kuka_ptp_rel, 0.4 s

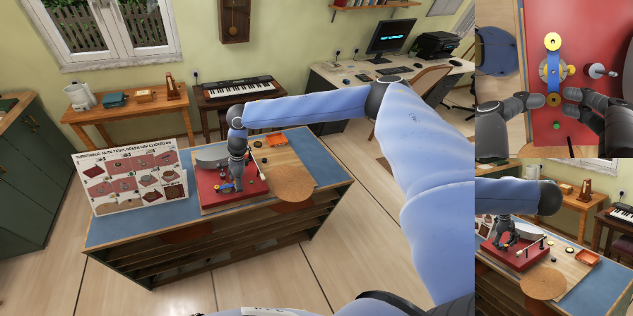R joints 84 30 -103 108 -75 -10 163, 674 -69 951, 1 4 -100, 100 9 1, 27, tips 0 -26 158, 15 24 160, -15 24 160. Torso joints 865. Base. Head -7 46. Camera 138 -15 1681, 69 -8 -72, -12 -99 0

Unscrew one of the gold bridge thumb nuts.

PTP_REL {A1 2.20, A2 -0.50, A3 -3.07, A4 0.20, A5 2.41, A6 1.14, A7 0.58}
GRIP(17.1)
SET_thumb({thumb_x 0.0, thumb_y 5.2, thumb_z 0.2})
SET_index({index_x 0.0, index_y -4.9, index_z -0.1})
SET_middle({middle_x 0.0, middle_y -5.1, middle_z 0.1})
SET_torso({t1 -1.6})
